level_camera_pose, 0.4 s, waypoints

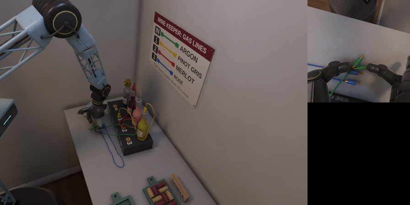R -265 909 825, -20 98 -10, -63 -5 78, 39, tips 0 -32 158, 30 125 157, 0 30 160, -30 125 157. Base. Camera 942, 7 64 77, 99 -12 0
R434727456480598490437495578039t500500500i500500500m500500500r500500500 B500500500

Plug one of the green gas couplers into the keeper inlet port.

R433735456480598491438494578040m500501500
